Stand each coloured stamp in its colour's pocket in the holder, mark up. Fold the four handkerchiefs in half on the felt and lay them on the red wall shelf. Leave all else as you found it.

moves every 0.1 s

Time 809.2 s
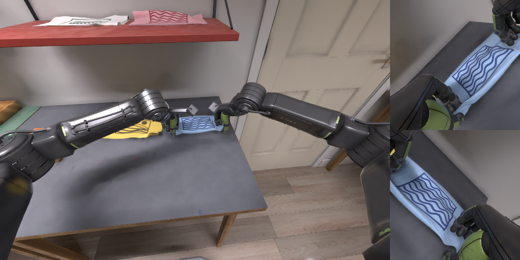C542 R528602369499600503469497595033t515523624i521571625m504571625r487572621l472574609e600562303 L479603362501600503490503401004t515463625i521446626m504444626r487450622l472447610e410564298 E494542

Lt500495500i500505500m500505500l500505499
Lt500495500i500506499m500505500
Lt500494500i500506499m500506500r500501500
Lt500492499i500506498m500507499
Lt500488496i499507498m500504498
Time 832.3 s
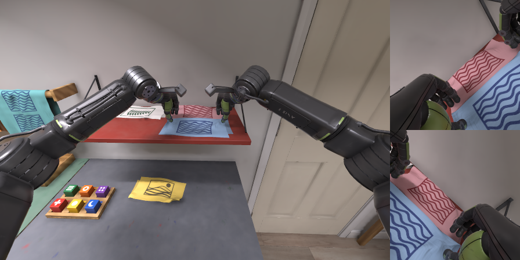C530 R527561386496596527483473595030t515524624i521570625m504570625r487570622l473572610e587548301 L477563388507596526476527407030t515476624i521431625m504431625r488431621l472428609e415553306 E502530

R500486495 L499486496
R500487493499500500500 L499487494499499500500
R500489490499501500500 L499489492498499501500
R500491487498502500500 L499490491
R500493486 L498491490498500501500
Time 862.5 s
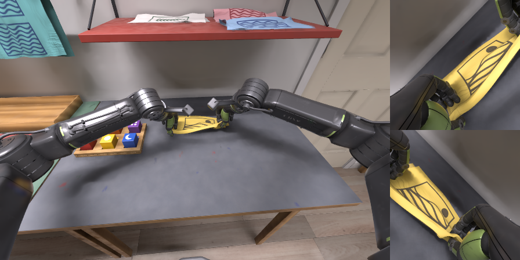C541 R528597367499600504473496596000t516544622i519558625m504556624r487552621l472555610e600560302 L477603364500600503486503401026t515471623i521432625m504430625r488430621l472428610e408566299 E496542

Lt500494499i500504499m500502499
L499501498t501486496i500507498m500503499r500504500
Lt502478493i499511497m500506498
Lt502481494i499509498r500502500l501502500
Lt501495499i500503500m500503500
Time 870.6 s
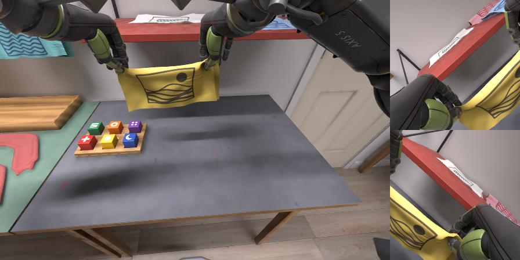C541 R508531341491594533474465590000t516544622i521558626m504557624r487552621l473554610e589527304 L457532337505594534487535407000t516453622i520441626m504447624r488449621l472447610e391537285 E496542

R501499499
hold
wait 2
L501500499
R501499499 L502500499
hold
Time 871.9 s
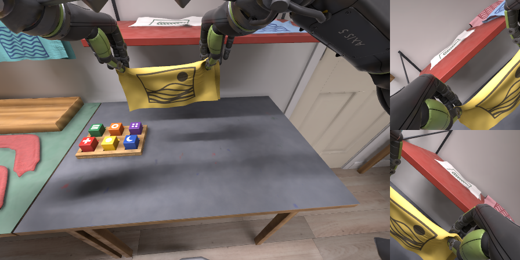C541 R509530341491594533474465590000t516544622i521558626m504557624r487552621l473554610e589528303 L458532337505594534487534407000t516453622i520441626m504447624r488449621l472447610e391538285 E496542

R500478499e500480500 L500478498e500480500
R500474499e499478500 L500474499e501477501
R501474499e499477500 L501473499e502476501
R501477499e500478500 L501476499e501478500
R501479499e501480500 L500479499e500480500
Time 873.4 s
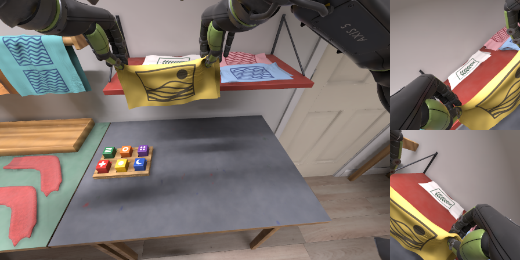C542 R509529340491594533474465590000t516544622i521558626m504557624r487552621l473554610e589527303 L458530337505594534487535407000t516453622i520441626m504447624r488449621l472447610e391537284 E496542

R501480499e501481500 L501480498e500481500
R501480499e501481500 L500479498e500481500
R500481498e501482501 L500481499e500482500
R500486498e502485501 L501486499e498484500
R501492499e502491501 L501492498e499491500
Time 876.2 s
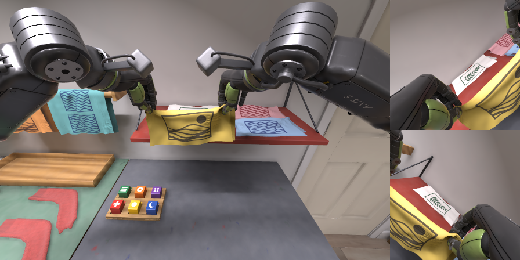C530 R520538343494594534484465592000t516544622i521558626m504557624r487552621l473554610e596534293 L469539345508594533477534409000t516453622i520441626m504447624r488449621l472447610e397544295 E502530

R501509519 L501509519500500500500
R501509519500499500500 L501509519
R500509518 L501508519
R500509517 L502509518
R501509516 L502508516
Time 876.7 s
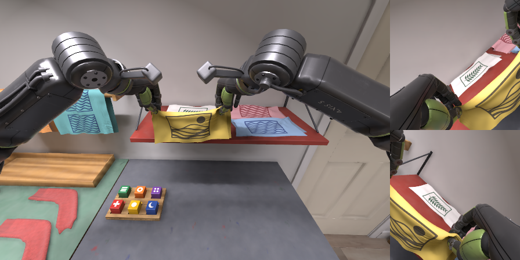C530 R520544354494594533483466592000t516544622i521558626m504557624r487552621l473554610e595538295 L470545356508594533477534409000t516453622i520441626m504447624r488449621l472447610e399548297 E502530

R501508515 L501508515
R501507513 L501507514
R501508512 L501508513
R501508512 L501508512
R501508512 L501508513
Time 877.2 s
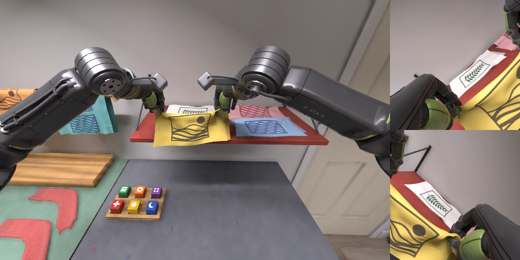C530 R521549362494594534483466592000t516544622i521558626m504557624r487552621l473554610e594541296 L470550365508594533477534409000t516453622i520441626m504447624r488449621l472447610e401551298 E502530

R500508512 L501508513500500500500
R501508512 L501508512
R501508511499500500500 L501507512499500500500
R501508511 L501507512e503501502
R500508511499500500500 L501508512499500500500
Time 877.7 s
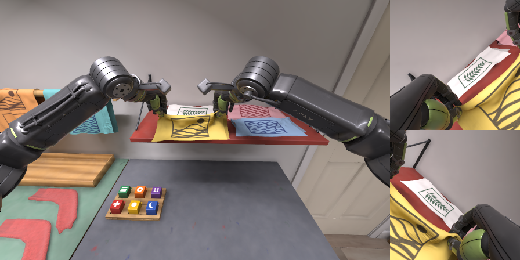C530 R521554370494594532483467593000t516544622i521558626m504557624r487552621l473554610e592544298 L470555372508595532477533408000t516453622i520441626m504447624r488449621l472447610e403553300 E502530

R501508510 L501508511
R501507510499500500500 L501508511499500500500
R501507510 L501507512
R501507510499501500500 L501507511499500500500
R500508510 L501507510499500501500
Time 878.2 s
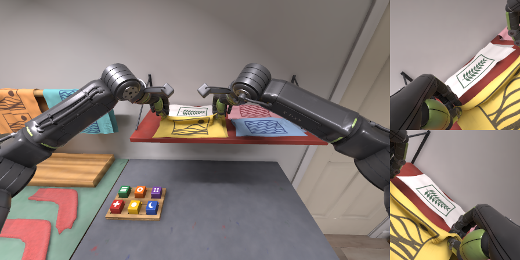C530 R521558376494595530483469594000t516544622i521558626m504557624r487552621l473554610e590546299 L471560379508595529477531408000t516453622i520441626m504447624r488449621l472447610e406554302 E502530

R500507509499500500500 L501507510
R501506509 L501506510500500500500
R501506509499500500500 L501506510499500500500
R501506509 L501505510
R500504508499500500500 L501504509499500500500
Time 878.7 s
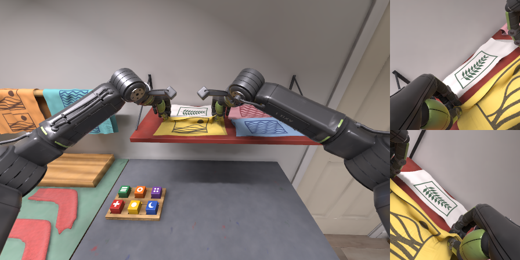C530 R522563382495596528483471594000t516544622i521558626m504557624r487552621l473554610e587548301 L471564385507596528477529407000t516453622i520441626m504447624r488449621l472447610e410556303 E502530

R500503506 L501503507
R500501504 L501502504
R501500502500500499500 L500501502
L500499500500500501500
R500499499500500500500
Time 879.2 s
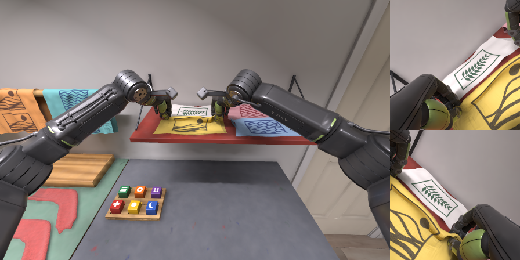C530 R522564384495596527483472595000t516544622i521558626m504557624r487552621l473554610e585548302 L471565388507596527477528407000t516453622i520441626m504446624r488449621l472447610e411556304 E502530

L500499499500500500500
L500499499
Lt503478488i500520492
Rt501513494i499489496m500498499r500504501l499505500 Lt501488494i500512495m500499499r499495501l500495500
Rt499493500i500502499m500507500r500508500l498511500 Lt499508500i501499498m500490501r499486501l499489500
Rt499480502i500512500m500513501r500518500l500514500 Lt498523502i500489499m500484501r500482501l500481500
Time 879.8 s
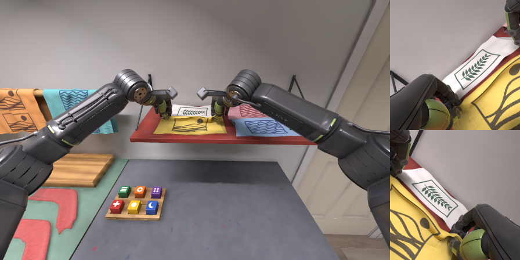C530 R521564384495596527483473595000t516544622i521558625m504559624r487556622l472559610e585548302 L471565388507596527477527407000t516454621i521441626m504444624r487444622l472442610e411556304 E502530

Rt499477503i501514500m500514501l501514500 Lt499526503i500487500m500485502r501488499
Rm500509501r500509500 Lm500490501r501491499l501491500
Rt500493501i500504500m500503500r500504500l500506499 Lt500507500i500496500m500496500l501496499
Lt500501500m500499500
Ll500499500
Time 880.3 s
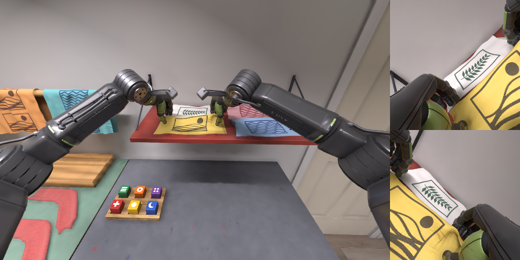C530 R521564384495596527483472595034t515522625i521572625m504571625r487571621l472574609e585548302 L471565388507596527477527407035t515478624i521429625m504428625r488428621l473426609e411556304 E502530

hold
hold
Rt500499499
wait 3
R501497498t500501500i500499500r500495500l500495500 L501497498
R501495499t500505500i500497500m500498500l500494500 L501495498
R501490499t501509499i500495499m500497499 L501491499
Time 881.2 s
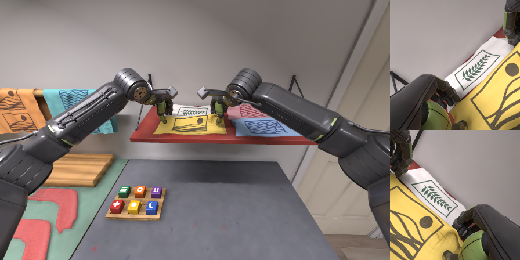C530 R522563385495596527483472595033t515523624i521571625m504571625r487568622l472570609e585548302 L471564388507596527477527407034t515478624i521429625m504429625r488428621l472426609e412556304 E502530

R500487499t500499501i500501500m500501500r500504500l500504500 L500488499
R500485499i500502500m500502500 L500486498
R501484498 L500484497
R502484495499500500500 L500485495499500500500
R502486492 L499486492498500501500
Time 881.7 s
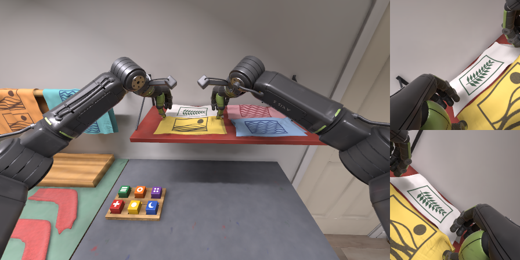C530 R522556384495596526483473595034t515522625i521571625m504572625r487572622l472574609e584544302 L471558387507596526477527407034t515478624i521429625m504429625r488428621l472426609e413552305 E502530

R502488489498500500500 L499487488498500501500
R502490487498500500500 L498489486498499501500
R502491487498500499500 L498490487
R501492489498500499500 L499492488498500500500
R501495492 L499494491
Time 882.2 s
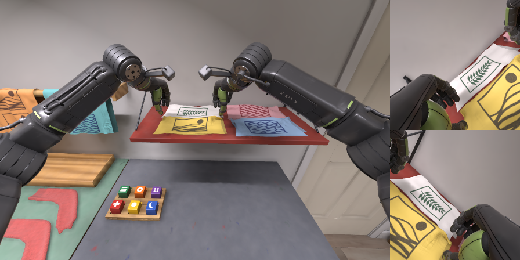C530 R523551378496597523483477596034t515522625i521571625m504572625r487572622l472574609e585540300 L470552381506597522477523405034t515478624i521429625m504429625r488428621l472426609e412549304 E502530

R501497495499500500500 L499496495
R501498497
hold
hold
R501498496i500501500 L500498496m500499500
R503497493t500497500i500503500m500502500r500502500l501503500 L499497493t500502500i500498500m500498500r500498500l500498500e498496499
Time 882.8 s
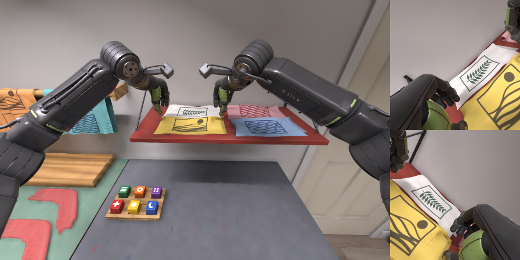C530 R523550377496597522483478596034t515522625i521571625m504572625r487572622l472574609e585540300 L470552380506597522477523405034t515478624i521429625m504428625r488428621l472426609e411548304 E502530

R507496490 L496496490500500501500
R510496487500501500500t500495500i500504500m500504500r500505500l500505500 L494495486t500505500i500495500m500496500r500495500l500495500
R513495483i500503500 L493494483499499500500
R514494481499501500500t500495500i500505500m500505500r500505500l500504500 L492493481t500506500i500495500m500495500r500495500l500495500
R514493480l500503500 L492493480t500504500
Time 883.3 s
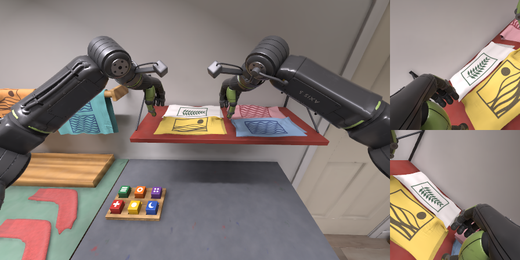C530 R528549370496598522484478596045t515517625i521577625m504576625r487577622l472580609e592539297 L466549373505598521478522405045t515483624i521423625m504423625r488422621l472420610e406547301 E502530

R514493480t500495500i500505500m500505500r500504500l500504500 L492494480499499501500t500505500i500495500m500495500r500495500l500495500
R515494481500501500500r500504500 L492494480
R515495481t500495500i500505500m500505500r500505500l500505500 L492494480t500505500i500495500m500495500r500495500l500495500
R514494480499501500500m500504500l501502501 L492494480500499500500m500496500
R514494480t500495500i500505500m500505500r501505500l500504500 L491494480t500505500i500496500m500495500r500496500l501497500
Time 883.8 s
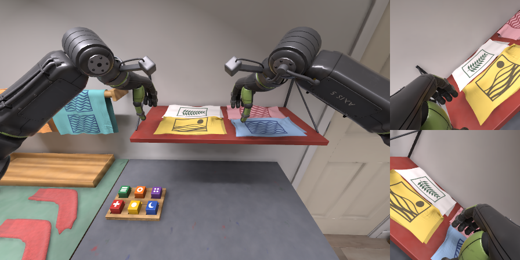C530 R536546360497598521486478597058t515510625i521583625m504583625r487584622l472586609e601539291 L462547362504598521479521405058t515490624i521417625m504417625r488416621l472413610e400547297 E502530

R514494480499501500500t500496500i500504500m500504500l500504500 L491494480499499500500t500504500i500496500m500496500r500496500l501497499
R515495480t500495500i500505500m500505500r500505500l500502500 L492495481t500505500i500495500m500495500r500495500l500496499
R514497480t500495500i500504500m500505500r500505500l501502500 L492497481t500505500i500495500m500495500r500495500l500496499
R514498480500501499500t500494500i500505500m500506500r500506500l500505498 L492497480t500505500i500495500m500495500r500495500l499494498e489497490
R514498480t500495500i500505500m500505500r500505500l500506498 L492497480500499500500t500505500i500495500m500495500r500495500l500495498
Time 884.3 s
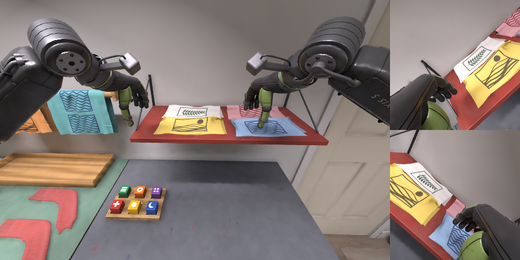C530 R544544349497598521487479597072t515503625i521590625m504591625r488591622l473590609e608539285 L457545352504598520480521404072t515497624i521410625m504409625r488409621l472408608e394546292 E502530

R514497479t500494500i500506500m500506500r500506500l499507497 L491498480t500505500i500495500m500495500r500495500l500495498
R515497479500501500500t500495500i500505500 L491498480t500505500i500495500m500495500r500495500l500495498
R514498480t500494500i500506500m500506500r500506500l500506497 L492497481499499500500t500505500i500495500m500495500r500495500l500495498
R514498480l500504498 L492498481t500505500i500495500m500495500r500495500l500496498
R514498480499501500500t501494499i500505500m500506500r500506500l500504498 L492498481500499500500t500505500i500496500m500495500r500495500l500496498
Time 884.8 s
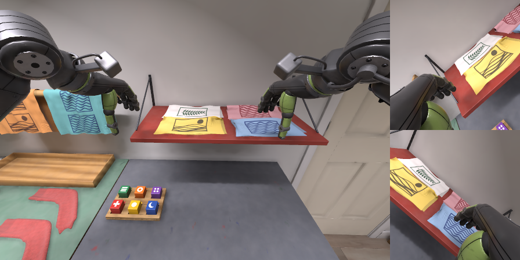C530 R552544339498598521488478597090t515494625i521599625m504599625r488600622l472599605e616541277 L452544342504598520482520404088t515505624i521401625m504402625r488401622l472402605e389546287 E502530

R514498480 L492498480t500505500i500496500m500495500r500495500l500496498
R513497480t500495499i500504499m500505500r500505500l500503498 L491497481t500505499i500496499m500495500r500495500l499495497
R512498482l500503499 L492497483i500497499m500496500r500496500
R510498485500501500500t500498499i500503499m500503500r500503500 L494498485500499500500t500503499i500498499m500497500r500497500l500497498
R508498489l501500500 L496499489
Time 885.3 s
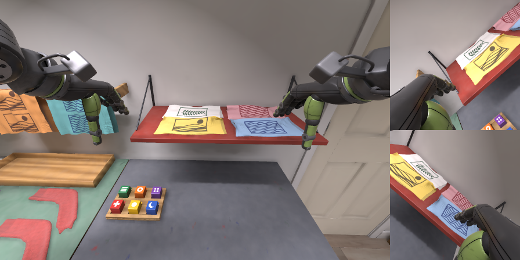C529 R558543329498598521490479597096t515489623i521603625m504605625r487606622l472604602e622542270 L448544333504598520483521404096t515511623i521399626m504395625r487394622l472399604e384547282 E502530

R505499493l500501500 L497499494
Rt500499500 L498499497
R500499498
hold
hold
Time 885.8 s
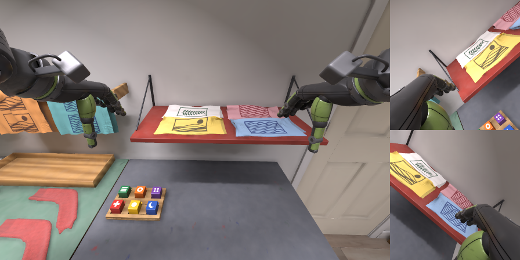C530 R560543327498598521490479597096t515487623i521606624m504606625r487607622l472603603e623542268 L447544332503598520483521404096t514513623i521399626m504394626r487393622l473398604e383547281 E502530

hold
hold
hold
hold
hold
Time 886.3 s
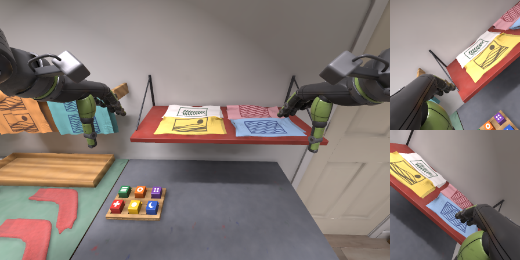C529 R560543327498598521490479597096t515488623i521606624m504606625r487607622l472603603e623542268 L447543332503598520483521404096t514513623i521399626m504394626r487393622l473398604e383547281 E502530

hold
hold
hold
hold
hold
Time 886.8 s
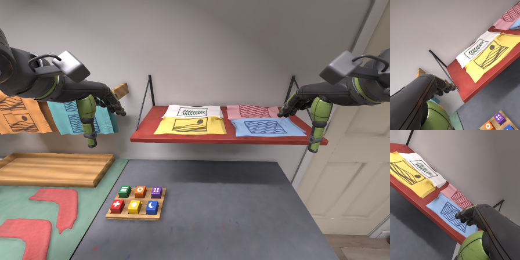C529 R560543327498598521490479597096t515488623i521606624m504606625r487607622l472603603e623542268 L447543332503598520483521404096t514513623i521399626m504394626r487393622l473398604e383547281 E502530

done
